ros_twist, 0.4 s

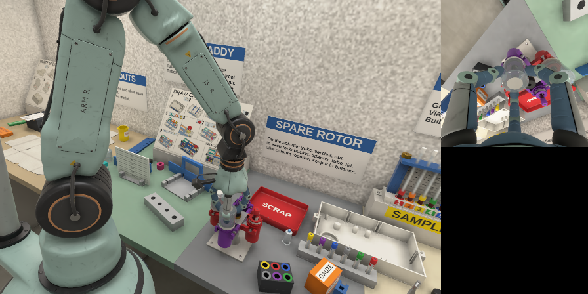R 260 -203 1018, 5 -1 -100, 94 34 4, 41, tips 0 -28 146, 25 14 146, -24 14 146. Base. Camera -231 -401 1474, 81 39 -44, 47 -88 8

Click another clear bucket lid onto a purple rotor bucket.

twist: {linear: {x: 0.000, y: 0.002, z: -0.020}, angular: {x: 0.00, y: 0.00, z: 0.00}}
gripper: {position: 0.026}
thumb: {thumb_x: 0.000, thumb_y: 0.000, thumb_z: 0.000}
index: {index_x: 0.000, index_y: 0.000, index_z: 0.000}
middle: {middle_x: 0.000, middle_y: 0.000, middle_z: 0.000}
cmd_vel: {linear: {x: 0.000, y: 0.000}, angular: {z: 0.000}}
